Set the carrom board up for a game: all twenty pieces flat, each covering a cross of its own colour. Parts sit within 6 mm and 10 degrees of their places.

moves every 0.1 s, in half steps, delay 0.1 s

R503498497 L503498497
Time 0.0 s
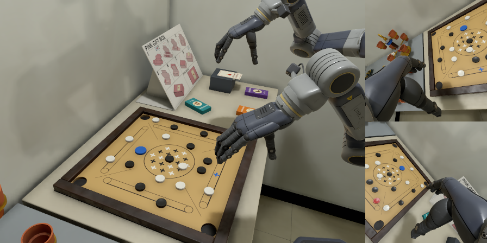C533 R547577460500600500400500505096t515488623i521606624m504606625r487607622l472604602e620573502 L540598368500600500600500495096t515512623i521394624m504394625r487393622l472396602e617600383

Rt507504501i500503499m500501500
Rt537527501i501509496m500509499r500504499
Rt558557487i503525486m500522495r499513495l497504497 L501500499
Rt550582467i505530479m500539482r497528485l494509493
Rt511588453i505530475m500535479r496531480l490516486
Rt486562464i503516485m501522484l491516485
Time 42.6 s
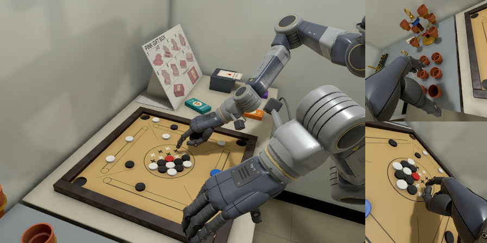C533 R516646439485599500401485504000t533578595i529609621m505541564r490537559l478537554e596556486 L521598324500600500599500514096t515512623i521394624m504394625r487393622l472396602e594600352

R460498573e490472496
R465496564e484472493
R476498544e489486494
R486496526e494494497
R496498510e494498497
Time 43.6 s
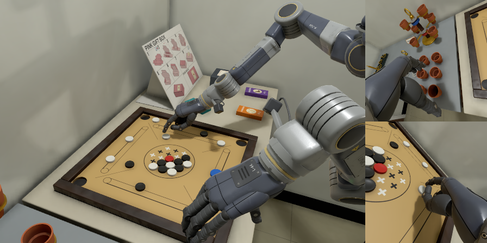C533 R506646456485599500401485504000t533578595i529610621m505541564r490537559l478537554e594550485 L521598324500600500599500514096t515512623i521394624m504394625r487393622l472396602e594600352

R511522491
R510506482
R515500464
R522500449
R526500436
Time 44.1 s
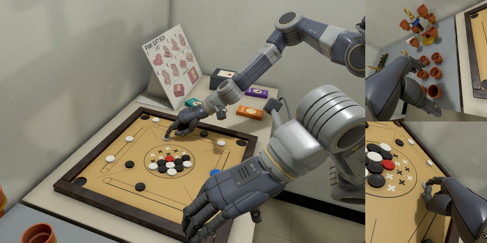C533 R510650451484599500401484504000t533578595i528611621m505541564r490537559l478537554e596558486 L521598324500600500599500514096t515512623i521394624m504394625r487393622l472396602e594600352

R529500430i500498501e493522496
R528500432e487520493
R525500440i501498501e486520492
R519500452i501497501e486516492
R517500463
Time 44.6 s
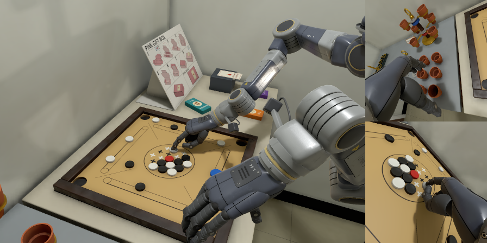C533 R516650434484599500401484504000t533578595i529611621m505541564r490537559l478537554e595564484 L521598324500600500599500514096t515512623i521394624m504394625r487393622l472396602e594600352

R511500477
R507500484
hold
R503500497
hold
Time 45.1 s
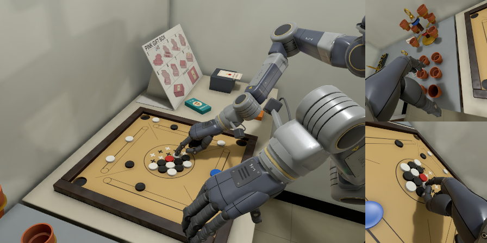C533 R518650429484599500401484504000t533578595i529610621m505541564r490537559l478537554e594566484 L521598324500600500599500514096t515512623i521394624m504394625r487393622l472396602e594600352

Ri499498501
R501498499
R496490499
R492482500
R504480504
R526484511i500501499
R551488522i500502499e547486521
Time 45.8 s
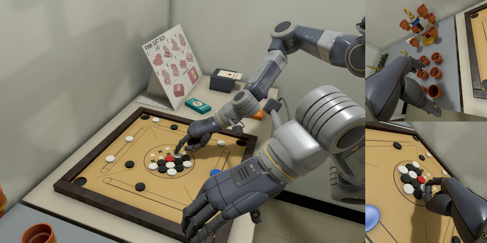C533 R517648430485599500401485504000t533578595i528608622m505541564r490537559l478537554e594563484 L521598324500600500599500514096t515512623i521394624m504394625r487393622l472396602e594600352

R571492533e565488522
R582496539e584490523
R588498539e595488520
R588498539
R585498539
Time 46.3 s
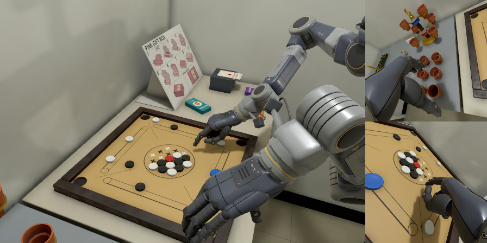C533 R536646439484599500401484504000t533578595i529610621m505541564r490537559l478537554e614560490 L521598324500600500599500514096t515512623i521394624m504394625r487393622l472396602e594600352

R578500535
R567500529
R548500519e548478494
R530500512e518474498
R514498506e503484500
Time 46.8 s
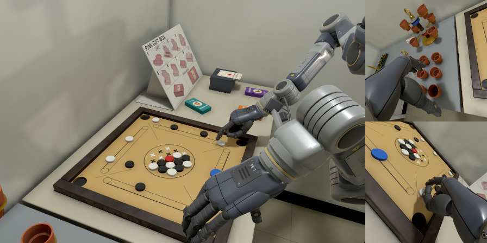C533 R556646448484599500401484504000t533578595i529610621m505541564r490537559l478537554e639555490 L521598324500600500599500514096t515512623i521394624m504394625r487393622l472396602e594600352

hold
hold
hold
R506516500e496512501 Le500500500
R507530499e494524500
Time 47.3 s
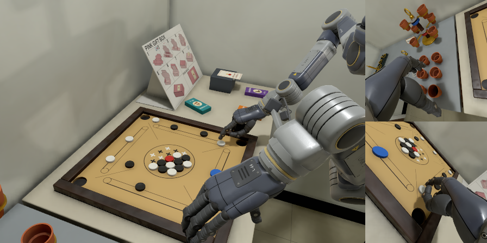C533 R557648449485599500401485504000t533578595i529610621m505541564r490537559l478537554e639555490 L521598324500600500599500514096t515512623i521394624m504394625r487393622l472396602e594600352

R499524493e483520503
R483508489
R460500481
R442498474i500498501
R425500465
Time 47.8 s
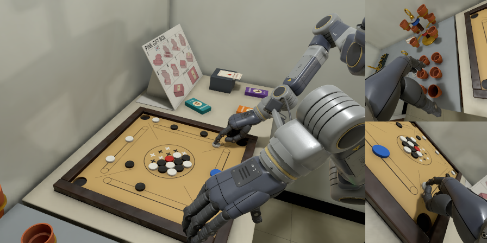C533 R551650446484599500401484504000t533578595i528611621m505541564r490537559l478537554e632559491 L521598324500600500599500514096t515512623i521394624m504394625r487393622l472396602e594600352

R415500461e387506496
R419500463i501498501e394502488
R430500468
R445500474
R459500479
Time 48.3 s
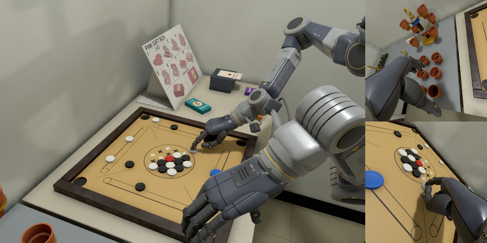C533 R529650436484599500401484504000t533578595i529611621m505541564r490537559l478537554e603561488 L521598324500600500599500514096t515512623i521394624m504394625r487393622l472396602e594600352

R473500488
R484500493
hold
hold
Ri499498500
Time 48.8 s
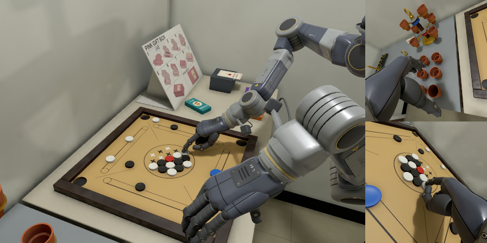C533 R524650434484599500401484504000t533578595i529610621m505541564r490537559l478537554e598562486 L521598324500600500599500514096t515512623i521394624m504394625r487393622l472396602e594600352

hold
R501498501i499497500
R496490501
R493480501i499497501
R502480510i500500501e496474499
R516484521i500502500
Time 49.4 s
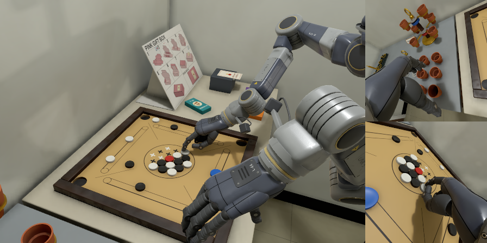C533 R523649435485599500401485504000t533578595i528607621m505541564r490537559l478537554e598559486 L521598324500600500599500514096t515512623i521394624m504394625r487393622l472396602e594600352

R533490544
R547492563
R554496573
R556498574
R552498570
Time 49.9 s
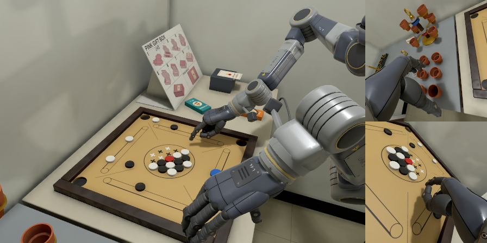C533 R533646450484599500401484504000t533578595i528609621m505541564r490537559l478537554e618553491 L521598324500600500599500514096t515512623i521394624m504394625r487393622l472396602e594600352

R544498560e561480501
R532500542
R519500524
R509498511
hold
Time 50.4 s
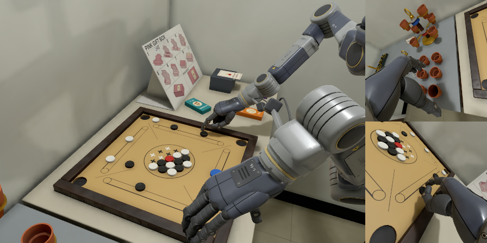C533 R542646462484599500401484504000t533578595i528609621m505541564r490537559l478537554e628550491 L521598324500600500599500514096t515512623i521394624m504394625r487393622l472396602e594600352

hold
hold
R506514497
R508530497
R500522494
